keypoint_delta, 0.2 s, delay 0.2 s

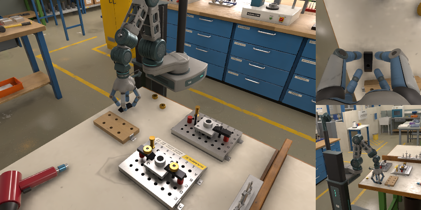R -159 674 917, 0 100 0, -3 0 -100, 57, tips 0 -38 157, 37 0 157, 0 38 157, -38 0 157. Base. Camera 703, 0 60 80, 100 0 0

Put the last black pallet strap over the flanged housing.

R501510500499501496498501505t500501501i500500500m500500500r500500501 B500500500
